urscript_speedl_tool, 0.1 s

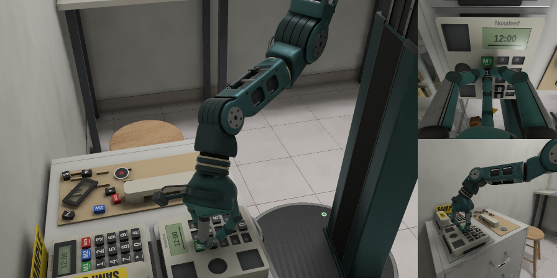R 0 632 556, 0 100 0, 28 0 96, 15, tips 0 -14 152, 13 7 153, -15 9 152. Base. Camera 696, 0 58 81, 100 0 0

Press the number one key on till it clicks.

speedl(in_tool([0.000, 0.000, 0.000, 0.00, 0.00, 0.00]), a=5)
rq_move(244)
set_thumb([0.000, 0.017, 0.000])
set_index([-0.019, -0.017, -0.002])
set_middle([0.016, -0.009, -0.006])
set_base([0.000, 0.000, 0.00])
